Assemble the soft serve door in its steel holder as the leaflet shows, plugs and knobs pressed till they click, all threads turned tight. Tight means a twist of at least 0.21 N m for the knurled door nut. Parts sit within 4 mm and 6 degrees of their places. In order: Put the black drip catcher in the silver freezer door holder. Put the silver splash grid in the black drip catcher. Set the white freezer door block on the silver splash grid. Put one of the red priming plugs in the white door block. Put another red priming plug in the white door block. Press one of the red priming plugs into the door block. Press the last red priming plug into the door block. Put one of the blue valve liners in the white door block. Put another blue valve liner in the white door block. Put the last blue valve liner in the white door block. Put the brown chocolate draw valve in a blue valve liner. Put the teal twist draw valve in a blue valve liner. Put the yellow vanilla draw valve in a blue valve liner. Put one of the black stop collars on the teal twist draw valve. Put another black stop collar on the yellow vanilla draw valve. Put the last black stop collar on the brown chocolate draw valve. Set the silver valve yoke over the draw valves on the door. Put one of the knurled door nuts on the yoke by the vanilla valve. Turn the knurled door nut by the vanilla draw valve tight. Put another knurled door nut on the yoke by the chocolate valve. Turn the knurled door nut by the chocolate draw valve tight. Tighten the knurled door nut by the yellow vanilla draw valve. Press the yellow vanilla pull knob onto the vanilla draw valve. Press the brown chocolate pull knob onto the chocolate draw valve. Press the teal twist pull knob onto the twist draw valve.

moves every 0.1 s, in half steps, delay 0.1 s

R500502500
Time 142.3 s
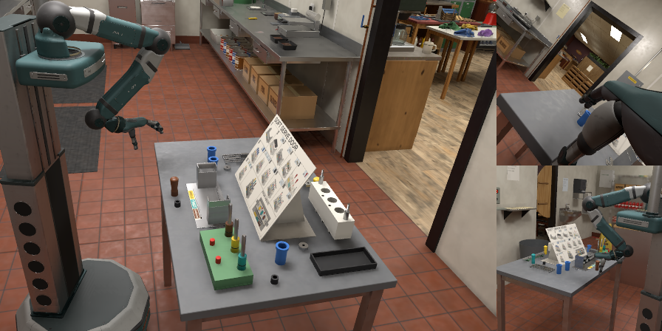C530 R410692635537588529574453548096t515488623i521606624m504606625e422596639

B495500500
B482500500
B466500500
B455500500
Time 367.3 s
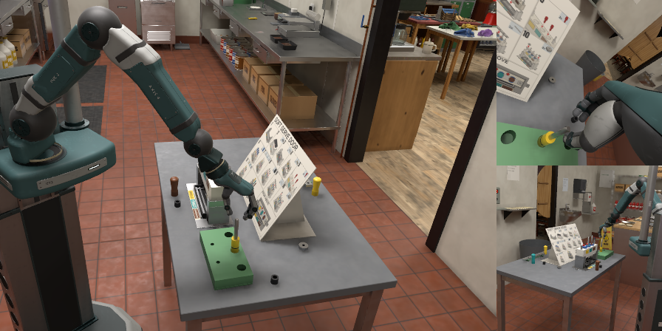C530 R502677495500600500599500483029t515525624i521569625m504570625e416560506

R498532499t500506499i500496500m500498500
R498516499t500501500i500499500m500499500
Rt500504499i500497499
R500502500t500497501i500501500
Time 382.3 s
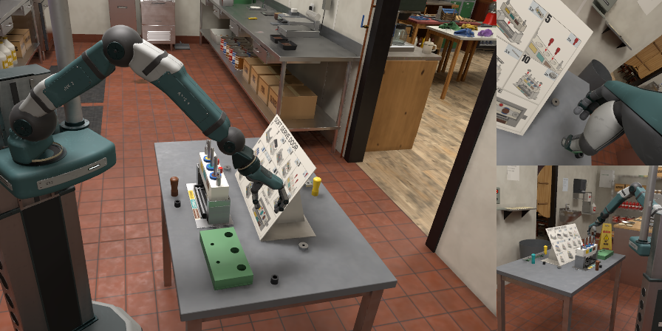C530 R524678503501600500599500490041t515519624i521574625m504575625e427571508

R527560380500518500500
R522568399498514499500
R515576427498510499500
R508568456
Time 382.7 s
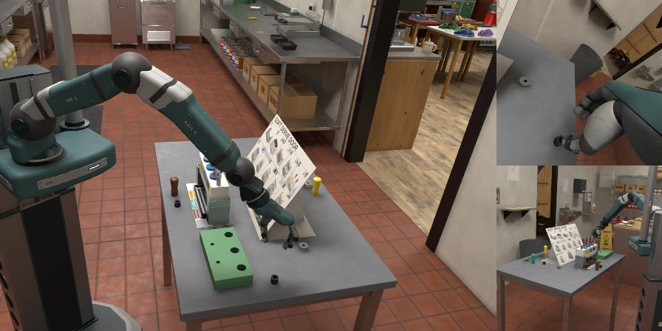C530 R531690479499600500597501477041t515519624i521574625m504575625e434584498

R503550480
R500528494499502497500
hold
R498504499500500500500
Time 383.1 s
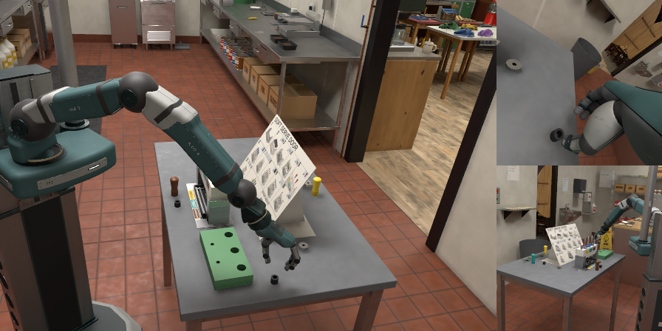C530 R532701474500600500597500474041t515519624i521574625m504575625e437593495

hold
hold
R500514500
R498532499t500502500
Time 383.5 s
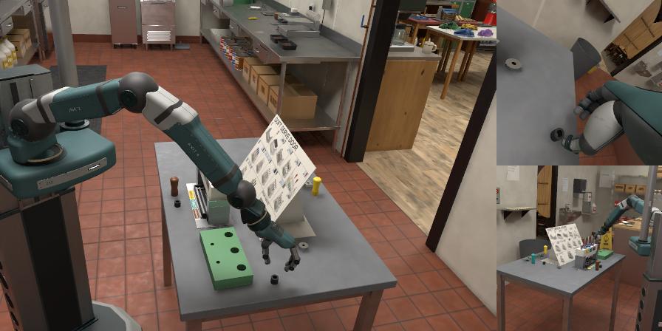C530 R532701473500600500597500474041t515519624i521574625m504575625e437593495

R498548499t500503500
R500556500t500507499i500498500m500499500
R500554500t500502500i500500501m500500501
R500540500t500504499i500498500m500498500
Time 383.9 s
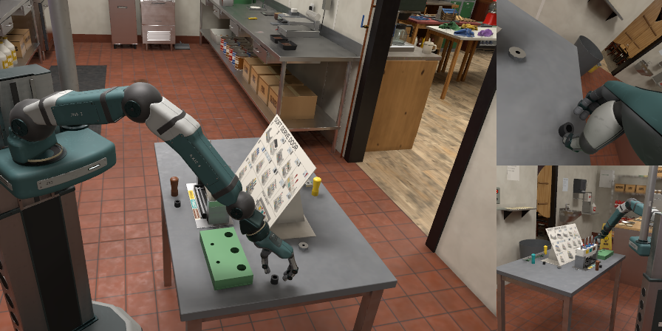C530 R532711473500600500597500474035t515524624i521574625m504574625e440599494

R500522500t500499500i500500501m500499500
R498510499t500504500i500497500m500498500
Rt500499501i500499500m500499500
Rt500504500i500496499m500498500
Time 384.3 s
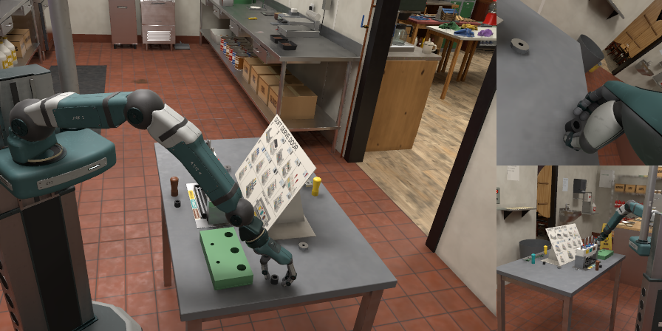C530 R532715473500600500597500474032t515526624i521572626m504573625e441603494

Rt500503500i500495500m500495500
hold
Rt500503500i500496500m500495500
Ri500495500m500495500
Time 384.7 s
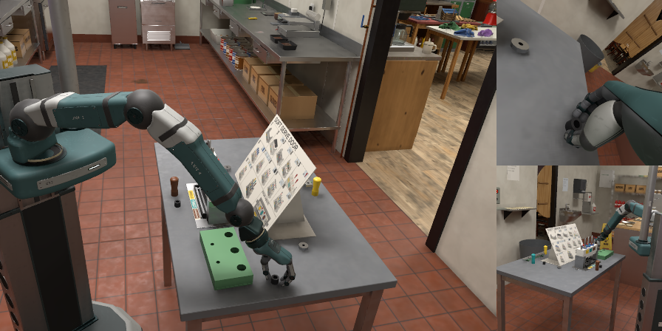C530 R532715473500600500597500474025t515528624i521567625m504568625e441603494

Rt500503500i500495500m500495500
Ri500495500m500495500
Rt500498500i501500500m500495500
Ri500501500m500495500
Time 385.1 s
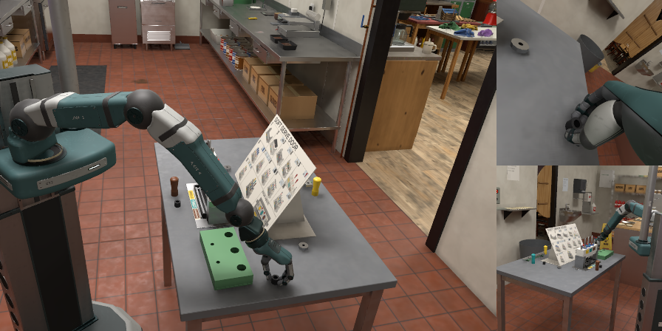C530 R532715473500600500597500474018t515530624i521563626m504562625e441603494

Rm500495500
Rt500504499i500497499m500500499
Rt500508499i500494499m500500499
Rt500506499i500496499m500501499
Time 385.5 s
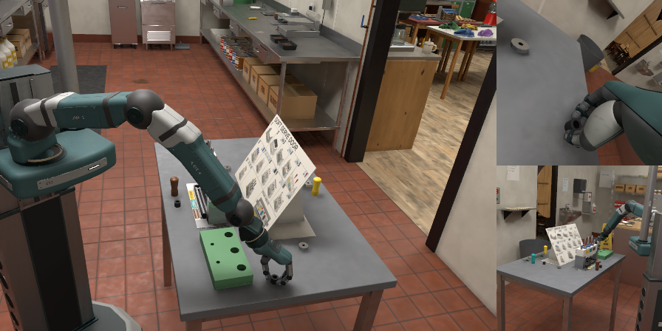C530 R532715473500600500597500474017t516529624i521562625m504559625e441603494

Ri500497499m500499499
Rt500505499i500496499m500498499
Rt500506499
hold
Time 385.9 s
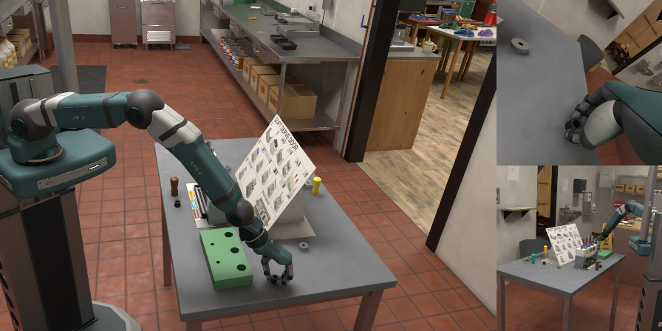C530 R532715473500600500597500474016t515530624i522562625m504560625e441603494

Rt500507499i499495499m500497500
hold
hold
R500492500
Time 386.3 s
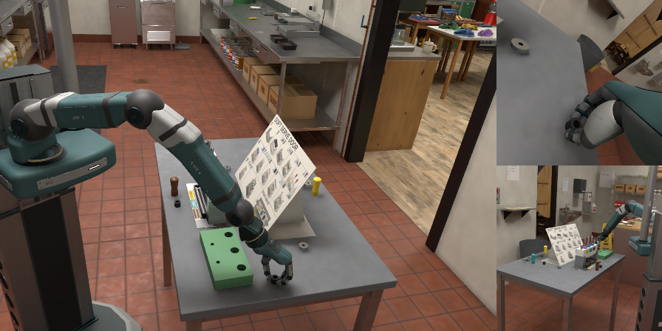C530 R532715473500600500597500474015t515530625i521561626m504559626e441603494

R499474502
R495454509t501508498
R490440520500498500500i500494498
R477434543500494500500
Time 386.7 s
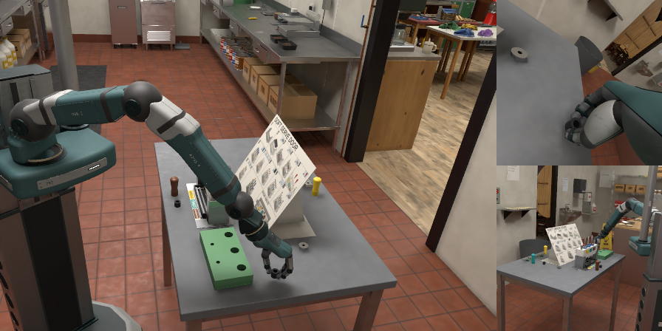C530 R531708475500600500597500475015t515530625i521561626m504559626e439598494

R464434570500490500500
R453434589500486500500t501509497m500497498
R447436598499484502500t501510497i499493498
R446440601501484503500
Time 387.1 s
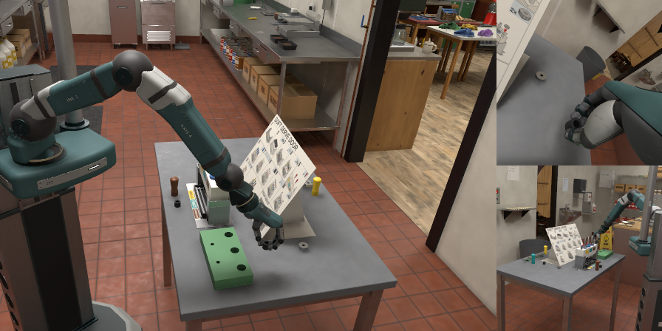C530 R523694489501600499598499482015t515531624i521561625m504559625e433582501

R446442606501484503500
R446442606501482503500
R446440606500482500500
R446440608500480500500
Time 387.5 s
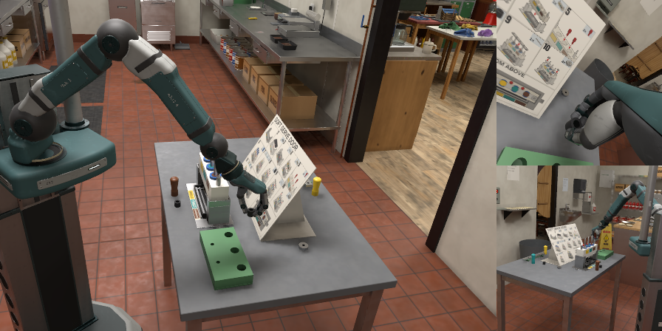C530 R511681510501600499600499495015t515531624i521561625m504559625e423566510

R446440608501480503500
R446440608501480503500
R446440608501478503500
R446440608499476502500
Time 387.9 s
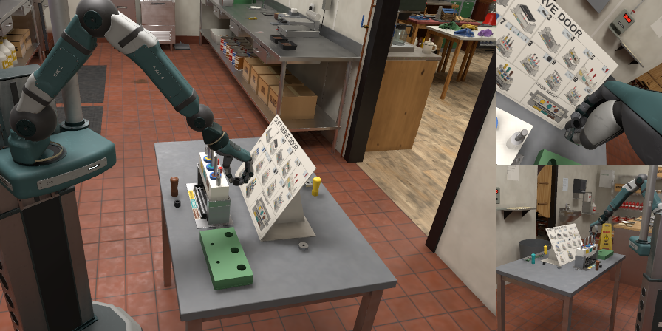C530 R499668531501600500600499510015t515531624i521561625m504559625e410555518

R444440607500476500500
R443442609502476501500
R444444611501476503500
R450466603501478503500
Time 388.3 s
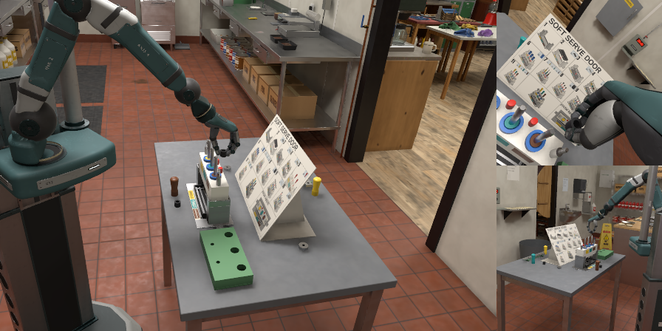C530 R487655552501600499596499527015t515531624i521561625m504559625e396547523

R455496588502480501500
R470520561502486501500
R485530533
R495524513
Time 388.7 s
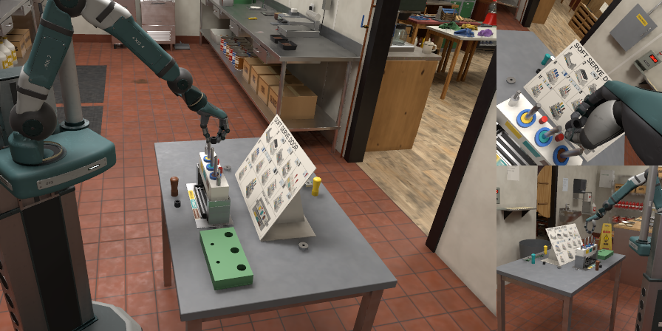C530 R479654567501600499592499538015t515531624i521561625m504559625e391546527

hold
hold
hold
hold
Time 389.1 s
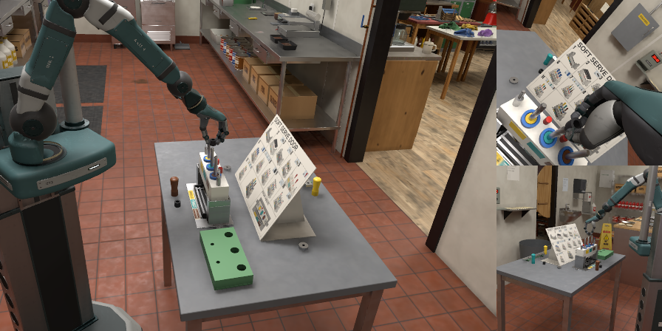C530 R479656568501600500592500538015t515531624i521561625m504559625e392546528

R500504500502502501500
R498506499504506501500
R498508499506508502500
R498508499506508500500t500510497m500498500
R498510499506506500500
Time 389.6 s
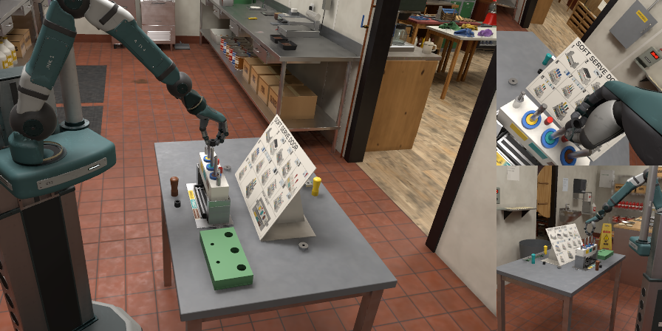C530 R479657568500600502594500535015t515531624i521561625m504559625e392546528

R500512500
R500512500
R500512500500500500500t500506498i500494498m501498499
R500512500
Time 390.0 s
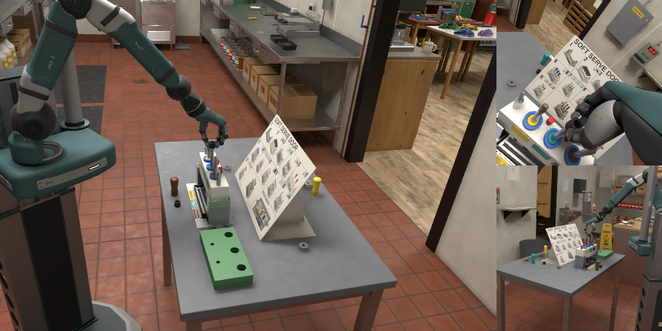C530 R479659568500600505595499532015t515531624i521561626m504560626e393547528

R500514500
R500514500
R500514500
R500514500
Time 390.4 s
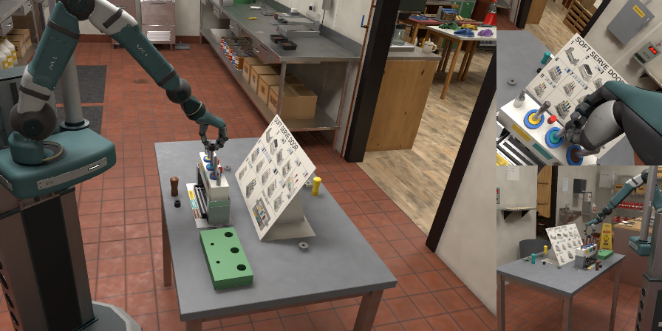C530 R479661568499600505595499532015t515530624i521561625m504559626e395548529

R498514499
R498512499
R500512500
R500514500
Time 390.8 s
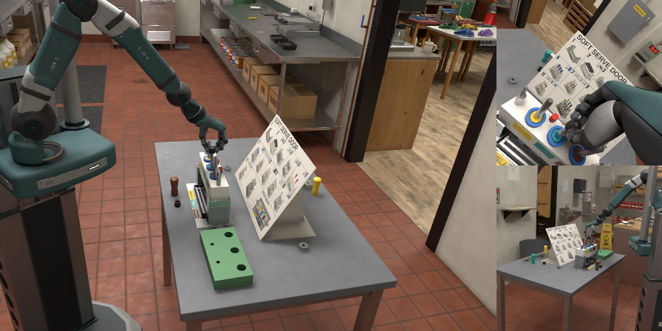C530 R479664568500600505595499532015t515530624i521561625m505559626e397549530

R500514500
R500514500
R498514499
R498514499t502508498
